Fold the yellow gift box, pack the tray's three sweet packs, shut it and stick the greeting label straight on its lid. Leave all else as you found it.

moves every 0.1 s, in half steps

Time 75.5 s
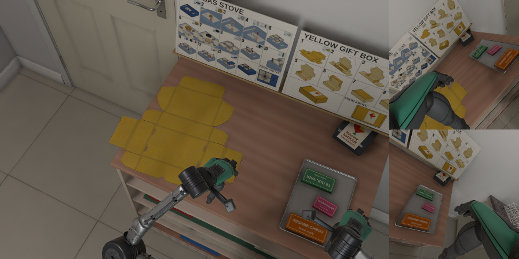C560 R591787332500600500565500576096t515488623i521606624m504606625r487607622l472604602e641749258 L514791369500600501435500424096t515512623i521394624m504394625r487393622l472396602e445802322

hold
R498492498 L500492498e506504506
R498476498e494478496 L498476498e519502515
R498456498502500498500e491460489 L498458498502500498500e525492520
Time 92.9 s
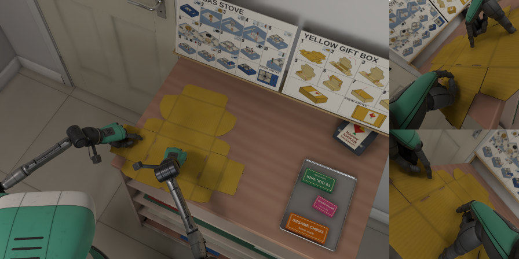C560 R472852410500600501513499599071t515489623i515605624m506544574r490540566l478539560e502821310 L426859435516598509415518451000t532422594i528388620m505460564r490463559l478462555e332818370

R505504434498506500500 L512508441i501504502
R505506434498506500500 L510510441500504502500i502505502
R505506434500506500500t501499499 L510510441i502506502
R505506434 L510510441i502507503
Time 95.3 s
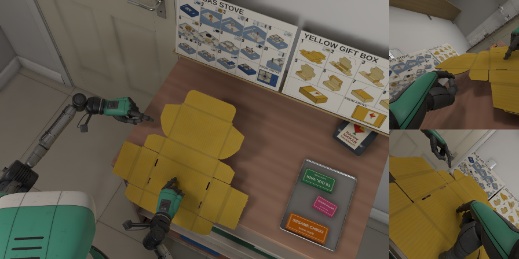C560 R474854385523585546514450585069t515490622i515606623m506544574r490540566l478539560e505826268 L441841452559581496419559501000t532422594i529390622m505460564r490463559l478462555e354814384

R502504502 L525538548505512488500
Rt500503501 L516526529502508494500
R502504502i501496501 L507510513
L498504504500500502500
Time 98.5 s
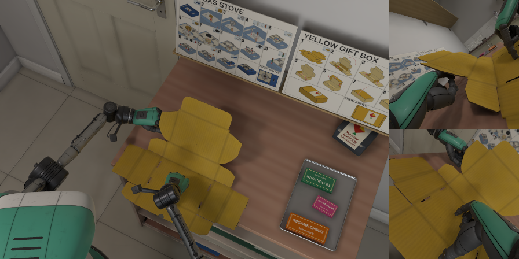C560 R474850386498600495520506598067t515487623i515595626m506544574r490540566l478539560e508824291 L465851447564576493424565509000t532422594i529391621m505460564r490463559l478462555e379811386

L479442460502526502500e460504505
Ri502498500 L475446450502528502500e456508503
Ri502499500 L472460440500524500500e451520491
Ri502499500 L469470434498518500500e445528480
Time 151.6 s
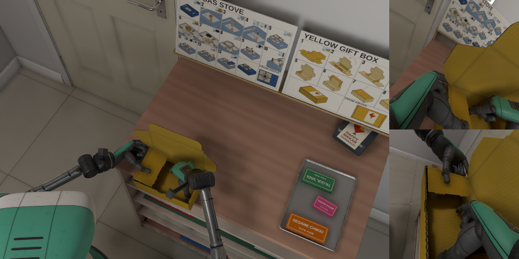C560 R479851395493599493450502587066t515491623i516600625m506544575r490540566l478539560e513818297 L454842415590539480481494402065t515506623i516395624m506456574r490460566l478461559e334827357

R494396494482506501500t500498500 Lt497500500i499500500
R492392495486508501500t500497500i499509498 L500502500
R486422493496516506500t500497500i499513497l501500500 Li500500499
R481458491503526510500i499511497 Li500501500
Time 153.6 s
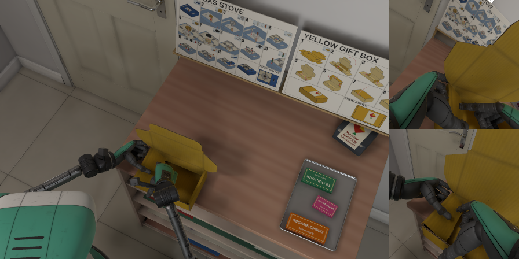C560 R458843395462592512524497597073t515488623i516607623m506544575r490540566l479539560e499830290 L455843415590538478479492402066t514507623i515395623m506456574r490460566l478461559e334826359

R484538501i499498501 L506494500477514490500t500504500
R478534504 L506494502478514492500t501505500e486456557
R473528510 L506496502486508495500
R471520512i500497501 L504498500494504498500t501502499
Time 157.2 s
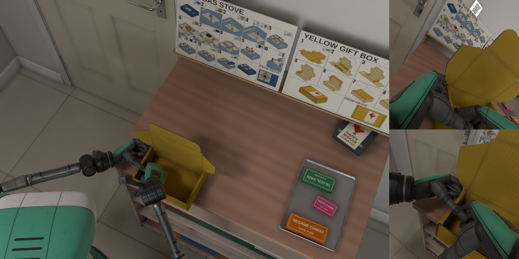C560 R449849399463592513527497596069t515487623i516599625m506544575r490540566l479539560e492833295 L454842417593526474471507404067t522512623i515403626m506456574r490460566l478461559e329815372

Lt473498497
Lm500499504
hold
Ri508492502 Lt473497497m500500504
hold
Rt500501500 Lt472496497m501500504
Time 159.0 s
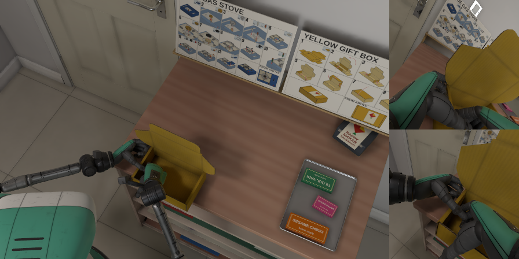C560 R448849399463592513527497596071t515485622i516599626m506544575r490540566l479539560e492833294 L454842417593526474471508405066t520511623i515404626m506457574r490460566l478461559e329815372

Rt500505502 Lt482498498m500501503
Ri507493502 Lt489498499
Lt485497499
Lt486496500
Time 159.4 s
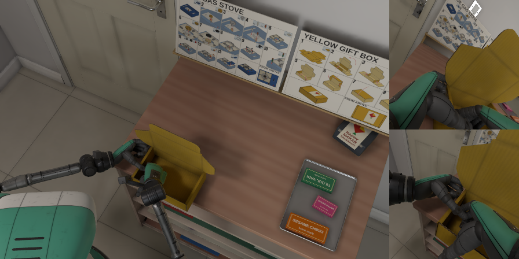C560 R448849399463592513527497596067t515488623i516598626m506544575r490540566l479539560e492833294 L454842417593526474471509405064t521509623i515403626m506457574r490460566l478461559e329814372

Lt486497500
Lt487498499
Ri507495502 Lt487498499
Ri507495501 Lt487498500i502502501
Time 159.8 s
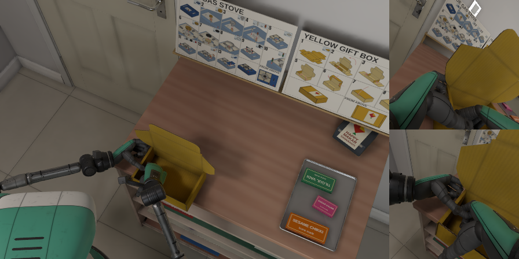C560 R448849399463592513527497596067t515488623i516597626m506544575r490540566l479539560e492833294 L454842417593526474471509405062t524507623i515403626m506457574r490460566l478461559e329814373

Lt489499500
Ri507496501 Lt488499500i501502501
Ri507496501 Lt485499500
Rt499501500 Lt483499499
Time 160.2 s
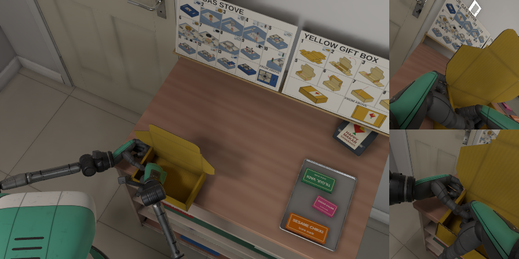C560 R448849399463592513527497596067t515488623i516598626m506544575r490540566l479539560e492833294 L454842417593526474471509405063t526508623i516402626m506457574r490460566l478461559e329813373

Li500502500
Lt483498500
Ri507495502 Lt485499500i500501500m501500502
R488502501 Li501500500
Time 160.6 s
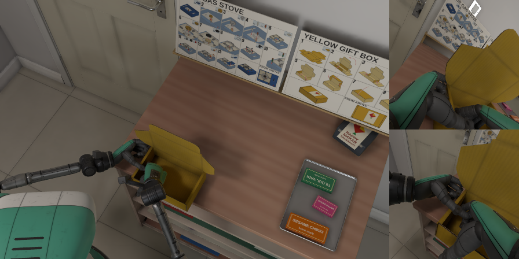C560 R448849399463592513527497596066t515489623i516597626m506544575r490540566l479539560e492833294 L454842417593526474471509405062t526508624i516403626m507457574r490460566l478461559e329813373

Rt500499500 Lt485499500
Lm500500502
Li500501500
R493502510i507496501 L514514497508502503500t484499499
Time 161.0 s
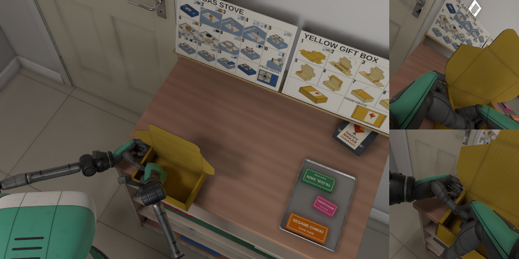C560 R448849399463592513527497596068t515487623i515597626m506544575r490540566l479539560e492833294 L454842417593526474470509405064t526509624i516403625m507457574r490460566l478461559e329813373

R504502526t501501500 L525510514509502509500i500502501
R519502545i507497501 L536508531513500513500t480497499i500503501m499500503
R532504556t499503500 L547510543517500517500t484497500
R544504553i507499501 L561512540517498515500t484496500
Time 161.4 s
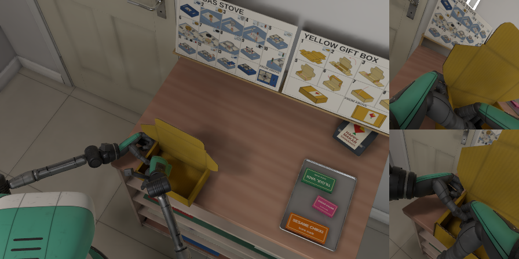C560 R454849407464592513527497596067t518487622i515595626m506544575r490540566l479539560e493831299 L460842424589538475469510406063t522509623i514404626m506457575r490460566l478461559e335816374

R559504538t497503501i507500501 L576512529511496509500
R573504521t495503501 L587512512508494503500t484497500m500499502
R578504507t495504501i507500500m501499499 L592512496508492501500i502501500
R580504498t495506501i507500500 L593512486506490498500t485497499
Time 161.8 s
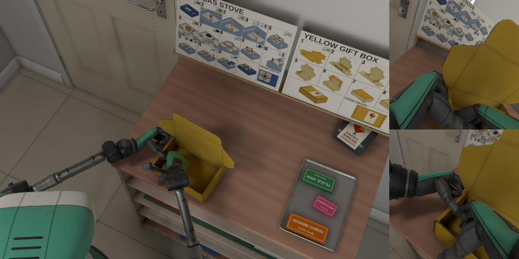C560 R469850410464592513527497596066t517489623i516596626m506544575r490540566l479539560e498828300 L475843428589541479472511404064t519510623i515404626m506456575r490460566l478461559e352825372

R579504493i507501500 L591512482506488498500t486497499i502501501m500500501
R579502491t495503500 L592512480506488498500i502502501
R579502491e539476481 L592512480506490500500t487496500
R575502491m500499498 L589512482506490500500
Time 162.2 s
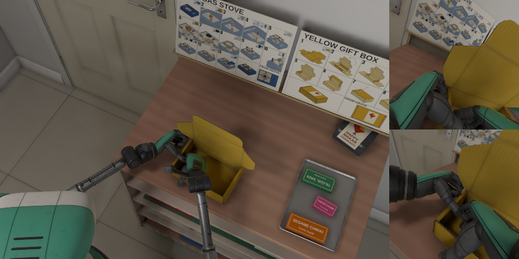C560 R485850408464592512526498596063t516492623i517596626m507544576r490540566l479539560e505825296 L492843426590540484478510403065t517510623i516405626m506456574r490460566l478461559e371831364

R567502493i505501500 L581512484506490500500t488496499i500501500m500501501
R559500488t496501500 L559508488500494500500
R560496480i504501500m500500497 L528500494490500501500
R554472478 L504494504480506503500t491495500i500500501e498488526
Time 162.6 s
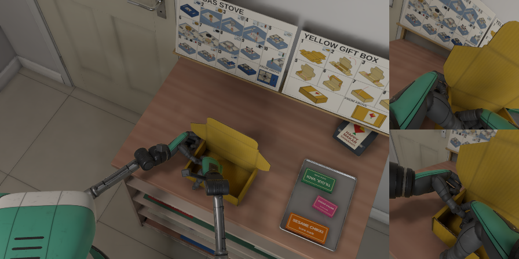C560 R498850404463592512525498597063t513492623i521597626m507544573r490540566l479539560e510822292 L501843424590540482479504402062t511508623i516404626m506457575r490460566l478461559e384830360

R543434483i499503500 L491488509474508502500e478478551
R531406486498500496500t500499500i495507498m500500501 L487486513472510502500t497499500i500501500e472470562
R529398484495504488500t503496500i495507498 L487486515472510504500t501500500i500500499m500500499e476464562
R540414475489510479500t503496500 L479486519479512509500t506505501i499493498e474464560
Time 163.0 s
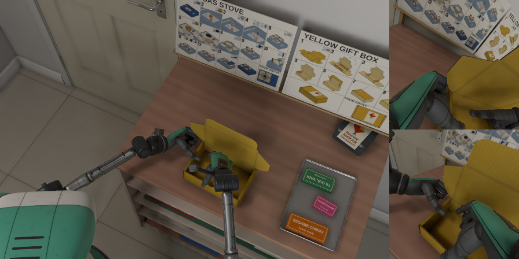C560 R505832400468594510526498596068t513490623i516602625m507544574r490540566l479539560e517816291 L499840427588537469473484405059t508506623i516407627m506457575r490460566l478461559e379825371

R559438466488512473500 L464484522497518514500t507505501i499488497e470468550
R571460457486514471500t501499500 L450484525509524517500t506504500i499489497e467470542
R577468453488514471500 L446482524513528517500t503502500
R561474464490510477500 L446482526513528519500
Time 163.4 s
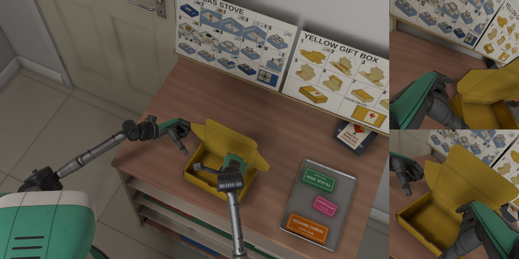C560 R520823392488599504536500593071t515488623i516604624m507544574r490540566l479539560e523809289 L488837432577548458460485410071t515512623i515395624m506457574r490460566l478461559e373818381

R531488482 L448484526515526519500
L450484529515526519500
R500502500500500498500 L450484529513526519500
R500500500 L460484521509522515500
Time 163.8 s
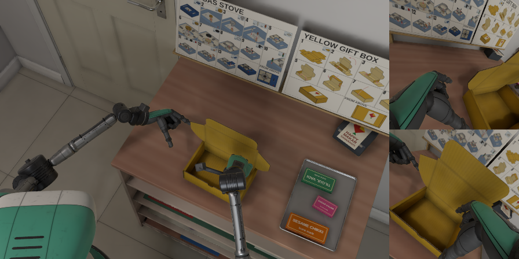C560 R522823390492600503537501593071t515488623i516604624m507544574r490540566l479539560e524807288 L477834437561562451446486417071t515512623i515395624m506457574r490460566l478461559e370811387

L477492510505510508500
hold
hold
hold
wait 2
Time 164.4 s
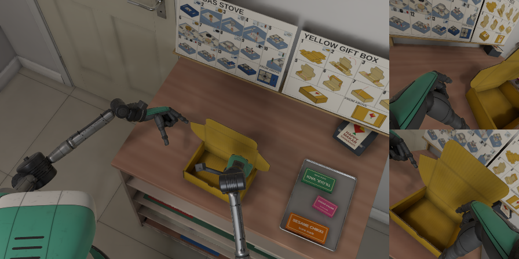C560 R522823390492600503536501593071t515488623i516604624m507544574r490540566l479539560e524807288 L476834438559564450445486418071t515512623i515395624m506457574r490460566l478461559e369809389

R498500498
hold
R498498500
R498498500
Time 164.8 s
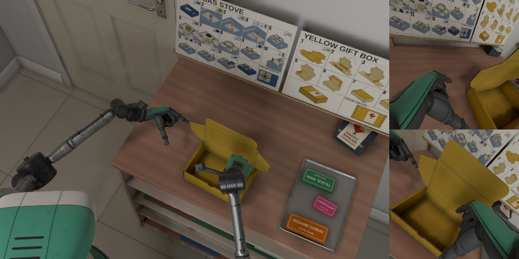C560 R522822390492600503536501593071t515488623i516604624m507544574r490540566l479539560e524807287 L476834438559564450445486418071t515512623i515395624m506457574r490460566l478461559e369810389

hold
hold
hold
hold
R500500500
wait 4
Li501500500m500500502
Li503500500m499498515
Li506499500m499483536
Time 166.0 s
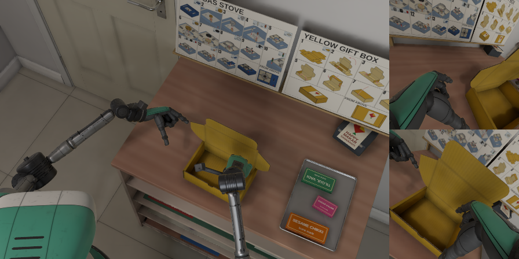C560 R522823390492600503536501593071t515488623i516604624m507544574r490540566l479539560e524807288 L476834438559564450445486418071t515512623i517395624m505457585r490460566l478461559e369810389

Li507499500m500452546
Lm501442532
Li503500500m501461512
Lm501480500
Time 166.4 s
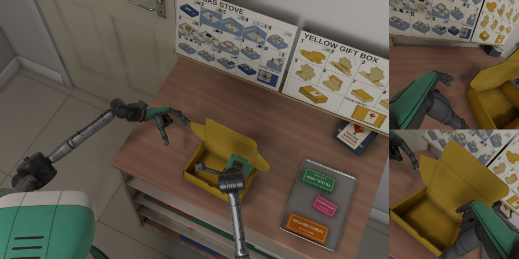C560 R522823390492600503536501593071t515488623i516604624m507544574r490540566l479539560e524807288 L476834438559564450445486418096t515512623i523394624m506400625r490460566l478461559e369810389

Lm500492500
Lm500495500
hold
Rm500500502
Ri503502500m499502516
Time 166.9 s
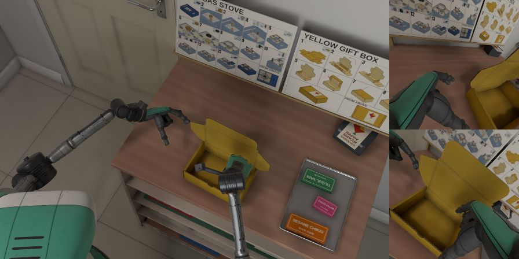C560 R522823390492600503536501593071t515488623i516604624m507544574r490540566l479539560e524807288 L476834438559564450445486418096t515512623i524394624m506394625r490460566l478461559e369810389

Ri506502500m498515537
Ri507501500m499547546
Ri505500500m501557532
Rm502544512
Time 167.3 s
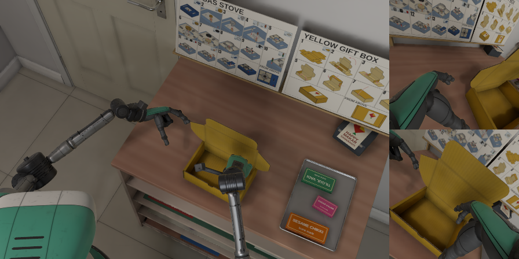C560 R522823390492600503536501593092t515488623i523605624m505585625r490540566l479539560e524807288 L476834438559564450445486418096t515512623i524394624m506394625r490460566l478461559e369810389

Rm501522501
hold
hold
R496498494 L494496502t500497501i500501501m500501500
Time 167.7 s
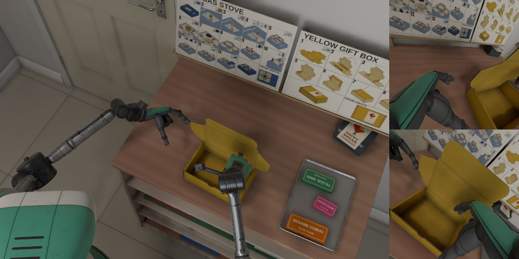C560 R522823390492600503536501593096t515488623i524606624m506606626r490540566l479539560e524807288 L476834438559564450445486418096t515512623i524394624m506394625r490460566l478461559e369810389

R481488461 L467476514t500489501i500511501m500506500
R467480430 L436452526500502500500t500484501i500516501m500512500
R470482442 L418436530i500513500m500512500
L416438528t500489500i500511500m500512500
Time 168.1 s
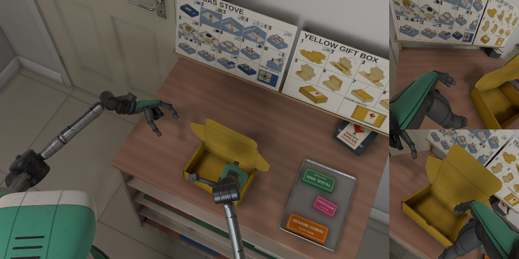C560 R517820381492600503537500593096t515488623i524606624m506607626r490540566l479539560e526805279 L465826442559564450444486418075t515497624i524409625m506405625r490460566l478461559e362807390

R498498498 L428462529t500488500i500513500m500512500
L440488530t500486500i500513500m500512500
L446500526t500488500i500512500m500512500
L446500526t500490500i500505500m500512500
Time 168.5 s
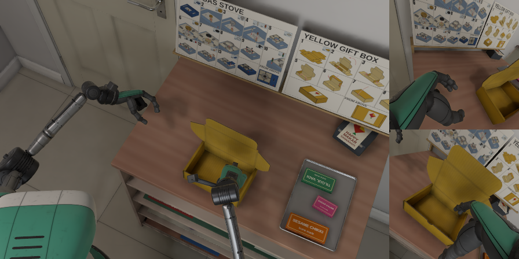C560 R517820380492600503537501593096t515488623i524606624m506607626r490540566l479539560e526805279 L452821448558564449444486418045t515482624i524425625m506420625r490460566l478461559e355805391

L446498524t500498500i500505500m500507500e474488502
L446498524t500498500m500505500
L448498526t500497499m500502499
L452500523t502482495i499509498m500509497r500499498l501500498
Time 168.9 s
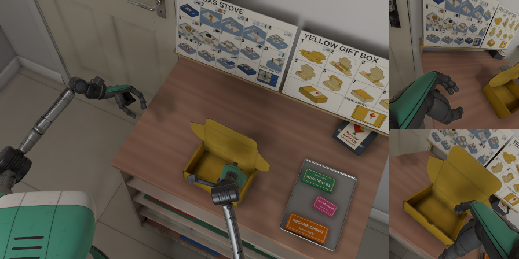C560 R517820380492600503536501593096t515488623i524606624m506607626r490540566l479539560e526805279 L441821453558563449444486418034t515478624i524429625m506428625r490460566l478461559e350803391

L469500514t500497500i500502500m500502500r500499500l501500500
R500500498 Lt501488498i499507499m500507499r500500499l500500499
Lt499509502i501495501m500497502r500500501l500500501
Ll500500501
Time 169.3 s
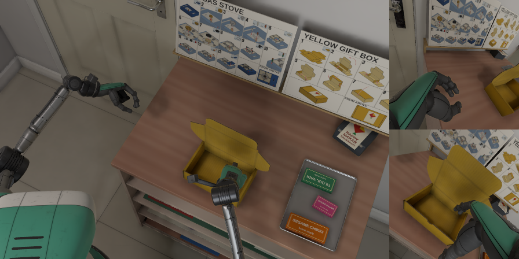C560 R517820380492600503537501593096t515488623i524606624m506607626r490540566l479539560e526805279 L437821455558564449444486418018t516468623i523435625m506434624r490460565l479461558e349803391

hold
hold
hold
hold
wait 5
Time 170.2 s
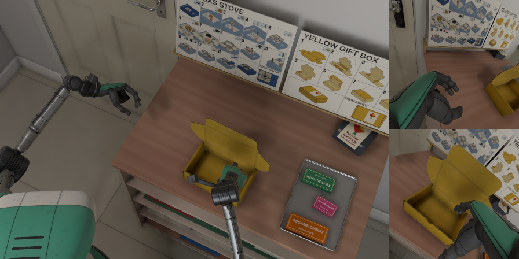C560 R517820380492600503537501593096t515488623i524606624m506607626r490540566l479539560e526805279 L437821455558564449444486418032t515477624i524429625m506430626r490460566l479461559e349803391

B500496500
B500487500
B500473501
B501460502
